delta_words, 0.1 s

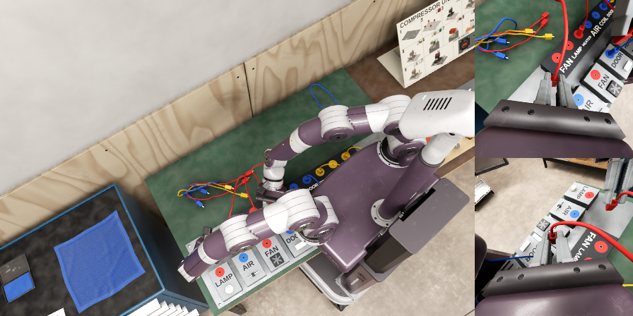R -55 1400 362, -16 62 -77, -97 6 25, 15. L -218 1430 314, 32 74 60, 88 1 -48, 15. Base. Camera 1554, -11 91 39, 99 12 0

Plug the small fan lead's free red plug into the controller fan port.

R left 2 down 49 away 3 tipnear 2 ccw 3 tipleft 4 close 14 L right 13 down 22 away 20 tipaway 8 tipright 5 close 7 B500500500
